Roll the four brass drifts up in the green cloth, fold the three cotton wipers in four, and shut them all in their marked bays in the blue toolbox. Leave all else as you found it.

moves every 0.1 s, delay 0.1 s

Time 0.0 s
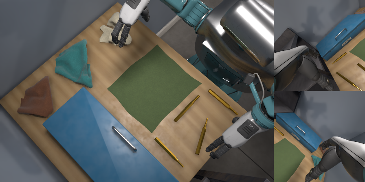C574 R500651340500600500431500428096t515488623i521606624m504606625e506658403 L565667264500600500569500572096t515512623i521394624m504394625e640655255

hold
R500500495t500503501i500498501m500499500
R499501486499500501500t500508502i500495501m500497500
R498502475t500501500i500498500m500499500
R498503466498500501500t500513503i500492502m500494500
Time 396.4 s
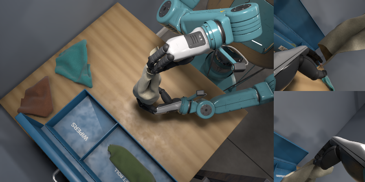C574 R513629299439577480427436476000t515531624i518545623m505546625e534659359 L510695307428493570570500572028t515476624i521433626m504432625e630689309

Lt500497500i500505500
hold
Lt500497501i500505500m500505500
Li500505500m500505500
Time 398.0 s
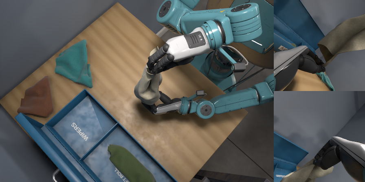C574 R513629299439577480427436476000t515531624i518545623m505546625e534659359 L510695307428493570570500572000t515463626i521451625m504449626e630689309

hold
hold
hold
hold
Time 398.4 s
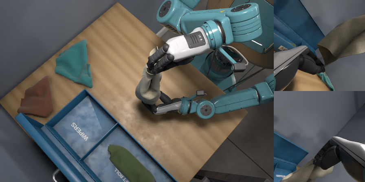C574 R513629299439577480427436476000t515531624i518545623m505546625e534659359 L510695307428493570570500572000t514464626i518451625m504451626e630689309

hold
hold
hold
hold
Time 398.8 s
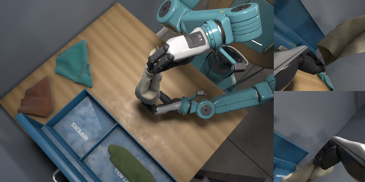C574 R513629299439577480427436476000t515531624i518545623m505546625e534659359 L510695307428493570570500572000t514464626i518451625m504451626e630689309

hold
hold
hold
hold
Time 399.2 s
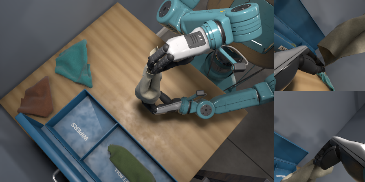C574 R513629299439577480427436476000t515531624i518545623m505546625e534659359 L510695307428493570570500572000t514464626i518451625m504451626e630689309

hold
hold
hold
hold
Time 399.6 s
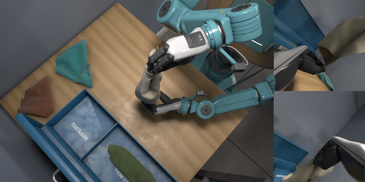C574 R513629299439577480427436476000t515531624i518545623m505546625e534659359 L510695307428493570570500572000t514464626i518451625m504451626e630689309

hold
hold
hold
hold
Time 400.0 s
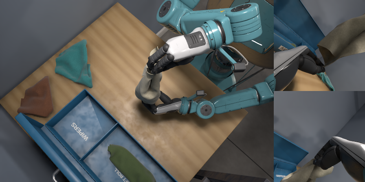C574 R513629299439577480427436476000t515531624i518545623m505546625e534659359 L510695307428493570570500572000t514464626i518451625m504451626e630689309

hold
hold
hold
hold
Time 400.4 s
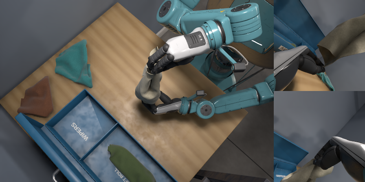C574 R513629299439577480427436476000t515531624i518545623m505546625e534659359 L510695307428493570570500572000t514464626i518451625m504451626e630689309

hold
hold
hold
hold
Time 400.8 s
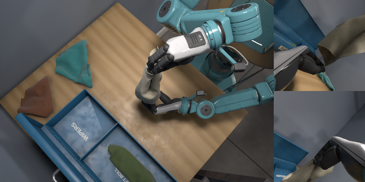C574 R513629299439577480427436476000t515531624i518545623m505546625e534659359 L510695307428493570570500572000t514464626i518451625m504451626e630689309

hold
hold
hold
hold
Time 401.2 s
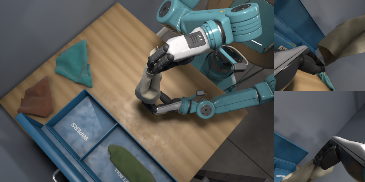C574 R513629299439577480427436476000t515531624i518545623m505546625e534659359 L510695307428493570570500572000t514464626i518451625m504451626e630689309

R497500503500498500500 L501496499499502500500
R494501506500496500500e489503510 L502491498497506500500
R490502510499493500500e486506516 L503486496494510500500
R488503512499491499500e486510520 L504482495492512500500
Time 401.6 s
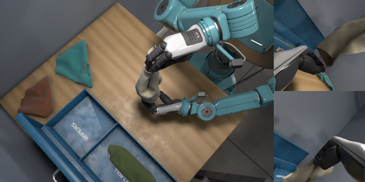C574 R511629302440576476429435472000t515531624i518545623m505546625e530660363 L511691306434496575575504566000t514464626i518451625m504451626e630687303

R487504514499491499500e487511522 L505479494490512500500
R487504514500491499500e484509524 L506478493489512500500
R487504513499490499500e484508525 L507477492489511500500
R487505513499490498500 L507476492488510500500
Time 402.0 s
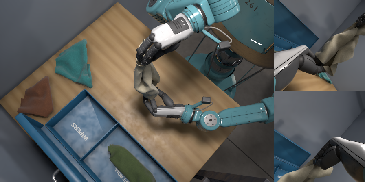C574 R506631307445577467433436463000t515531624i518545623m505546625e524665373 L514683304448509585585513551000t514464626i518451625m504451626e630680289

R488506513499490498500 L508474492486509500500
R488506512499491499500 L509473491485507500500
R488506512499491499500 L510474490485505500500
R489507512499490498500 L510474490485504500500e508474472
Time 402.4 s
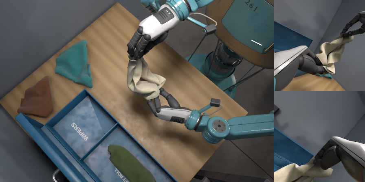C574 R501634312452578459437437455000t515531624i518545623m505545625e520669384 L518672300457527586590522538000t514464626i518452625m504451626e632671278

R489508512499490498500 L510475491484503500500
R489509512499491498500 L511475491484502500500
R489509511499491498500 L511476491484501501500
R489510511498491498500 L510476492484499501500
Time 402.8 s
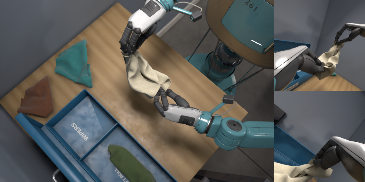C574 R497637317461578452442438447000t515531624i518545623m505545625e519673396 L523663296459547578590531530000t514464626i518452625m504451626e636659267

R489511510498491497500 L509476493485498501500
R490511510499490497500 L508476494485497501500
R491511509499490497500 L507478495485496502500
R492512508499491497500 L507478496485494502500
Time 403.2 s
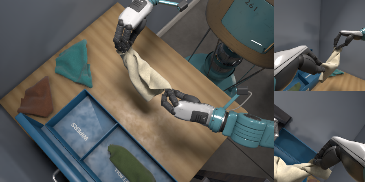C574 R493642321471579445448439440000t515531624i518545623m505545624e519675408 L526653293454562564588539526000t514464626i518452625m504452626e640648260

R493513507499491497500 L506479496486494502500
R494513507499491497500 L506480496486493502500e506480493
R494514506499491497500 L505481497486492502500
R494515506499490498500 L504481497486492502500t503477492
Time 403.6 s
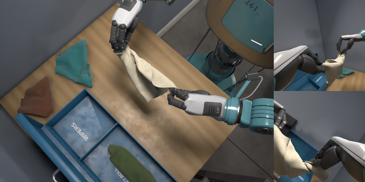C574 R491648323482579441454440434000t515531624i518545623m505545624e520676418 L528645290446572544584547526000t514464626i518452625m504452626e643640257

R495516505500490498500 L503482497487491502500
R495515504500491497500 L502483498488490502500
R496515503500492497500 L502485498489491502500
R497513503500493498500 L502488499491492501500
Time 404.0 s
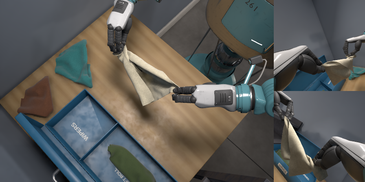C574 R489654325494579439461442429000t515531624i518545623m505545624e520675425 L529638288440576523579554528000t514464626i518452625m504452626e642639257

R498510503500494498500 L501491499493493501500
R499507502 L500494500495495501500
R499504500500498499500
L500499500
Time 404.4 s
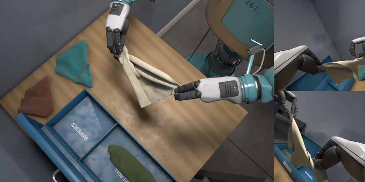C574 R489657326499579439464442427000t515531624i518545623m505545624e520675427 L529635288437577513576557529000t514464626i518452625m504452626e640639257

R500500500
hold
hold
hold
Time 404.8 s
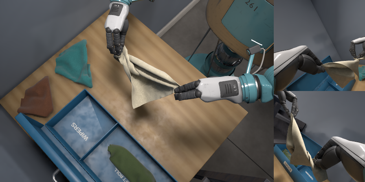C574 R489657326499579439464443427000t515531624i518545623m505545624e520675428 L529635288437577513576557529000t514464626i518452625m504452626e640639257

hold
hold
hold
L500500500500499500500
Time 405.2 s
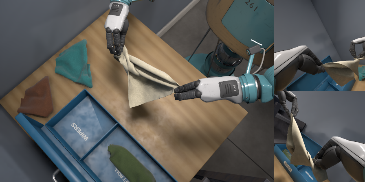C574 R489657326499579439464443427000t515531624i518545623m505545624e520675428 L529635288437577513576557529000t514464626i518452625m504452626e640639257

hold
hold
hold
hold
